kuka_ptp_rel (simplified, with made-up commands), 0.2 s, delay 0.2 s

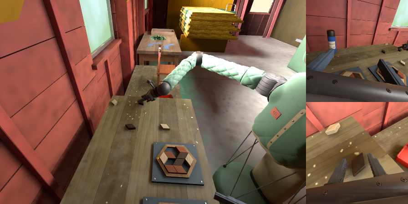R joints 95 52 -101 107 -142 77 89, 902 -328 41, 72 -33 -62, -41 -91 0, 53. L joints 4 69 16 126 -98 34 -6, 699 444 239, 85 -51 -11, -52 -84 -12, 110. Torso joints 514. Base. Camera 857 552 657, -4 -81 -59, -100 3 3

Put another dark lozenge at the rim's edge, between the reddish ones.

R: PTP_REL {A1 -0.61, A2 -0.01, A3 -0.11, A4 -0.33, A5 -0.54, A6 -0.65, A7 0.02}
L: PTP_REL {A1 0.06, A2 0.03, A3 -0.08, A4 -0.01, A5 -0.03, A6 -0.02, A7 0.04}
